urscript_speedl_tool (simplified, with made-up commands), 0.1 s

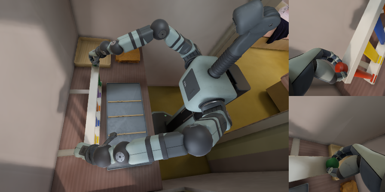R -189 672 619, 0 100 0, -79 0 61, 24, tips 13 21 104, 20 57 105, 5 57 105, -8 36 47. L -128 671 96, 1 100 0, 96 -1 -26, 24, tips 13 -20 104, 20 -56 105, 5 -57 105, -8 -36 47. Base. Camera 1727, 16 84 51, 98 -19 0

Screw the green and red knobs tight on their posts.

right: speedl(in_tool([-0.007, 0.002, 0.001, -0.01, 0.04, 1.62]), a=5)
right: rq_move(228)
right: set_thumb([0.000, 0.000, 0.000])
right: set_index([0.000, 0.000, 0.000])
right: set_middle([0.000, 0.000, 0.000])
right: set_ring([0.000, 0.000, 0.000])
left: speedl(in_tool([0.000, 0.000, 0.000, -0.08, -0.03, 1.61]), a=5)
left: rq_move(226)
left: set_thumb([0.000, 0.000, 0.000])
left: set_index([0.000, 0.000, 0.000])
left: set_middle([0.000, 0.000, 0.000])
left: set_ring([0.000, 0.000, 0.000])
set_base([0.000, 0.000, 0.00])
